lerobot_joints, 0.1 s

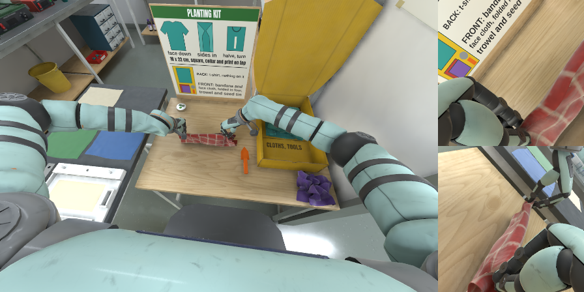R joints 62 26 -65 73 104 -62 -25, 483 18 893, 0 -1 -100, 4 100 -1, 0, tips 10 34 105, 18 35 103, 3 43 106. L joints 66 63 -92 108 44 -56 100, 482 225 883, -1 0 -100, -100 9 1, 0, tips 14 -31 106, 19 -43 106, 3 -43 105. Torso joints 327. Base. Head 7 55. Camera 90 9 1442, 52 7 -85, 12 -99 -1
{"right_j1.pos": 61.6, "right_j2.pos": 26.1, "right_j3.pos": -65.3, "right_j4.pos": 72.6, "right_j5.pos": 104.5, "right_j6.pos": -61.6, "right_j7.pos": -25.0, "right_grip.pos": 0, "right_thumb_x.pos": 10.4, "right_thumb_y.pos": 33.5, "right_thumb_z.pos": 105.1, "right_index_x.pos": 18.3, "right_index_y.pos": 35.3, "right_index_z.pos": 103.0, "right_middle_x.pos": 3.4, "right_middle_y.pos": 42.8, "right_middle_z.pos": 106.4, "left_j1.pos": 65.6, "left_j2.pos": 62.7, "left_j3.pos": -92.2, "left_j4.pos": 107.7, "left_j5.pos": 44.3, "left_j6.pos": -56.2, "left_j7.pos": 99.8, "left_grip.pos": 0, "left_thumb_x.pos": 13.7, "left_thumb_y.pos": -31.2, "left_thumb_z.pos": 105.7, "left_index_x.pos": 18.5, "left_index_y.pos": -43.1, "left_index_z.pos": 105.7, "left_middle_x.pos": 3.2, "left_middle_y.pos": -43.4, "left_middle_z.pos": 105.4, "t1.pos": 326.8, "forward.pos": 0.0, "left.pos": 0.0, "turn_left.pos": 0.0, "pan.pos": 6.7, "tilt.pos": 55.4}

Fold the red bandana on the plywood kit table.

{"right_j1.pos": 62.2, "right_j2.pos": 25.7, "right_j3.pos": -64.9, "right_j4.pos": 71.2, "right_j5.pos": 105.6, "right_j6.pos": -62.4, "right_j7.pos": -25.8, "right_grip.pos": 0, "right_thumb_x.pos": 13.9, "right_thumb_y.pos": 46.4, "right_thumb_z.pos": 100.7, "right_index_x.pos": 17.0, "right_index_y.pos": 32.1, "right_index_z.pos": 101.6, "right_middle_x.pos": 3.9, "right_middle_y.pos": 36.8, "right_middle_z.pos": 103.4, "left_j1.pos": 66.3, "left_j2.pos": 62.5, "left_j3.pos": -92.2, "left_j4.pos": 106.8, "left_j5.pos": 45.3, "left_j6.pos": -55.7, "left_j7.pos": 98.8, "left_grip.pos": 0, "left_thumb_x.pos": 13.5, "left_thumb_y.pos": -47.4, "left_thumb_z.pos": 100.1, "left_index_x.pos": 16.9, "left_index_y.pos": -32.9, "left_index_z.pos": 101.4, "left_middle_x.pos": 3.6, "left_middle_y.pos": -39.4, "left_middle_z.pos": 103.5, "t1.pos": 326.8, "forward.pos": 0.1, "left.pos": 0.1, "turn_left.pos": 0.0, "pan.pos": 6.7, "tilt.pos": 55.4}
